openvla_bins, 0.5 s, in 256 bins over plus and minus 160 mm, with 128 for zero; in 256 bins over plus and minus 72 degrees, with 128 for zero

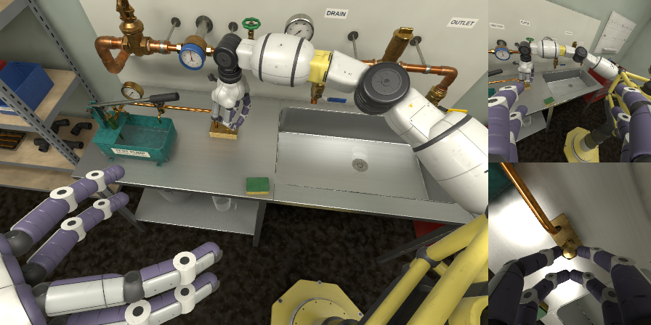R -50 -184 1116, 0 52 85, 62 -67 41, 28, tips 29 -27 234, 29 26 233, -29 10 228, -29 -10 228. L -139 92 383, 65 -32 69, 75 40 -53, 202, tips 29 117 235, 29 -117 234, -29 -117 234, -29 117 234. Camera 965, 1 -53 -85

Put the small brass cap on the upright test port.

127 132 134 128 128 128 17 128 128 128 128 128 128 128 128 128 128 128 128 128 128 128 128 128 128 255 128 128 128 128 128 128 128 128 128 128 128 128
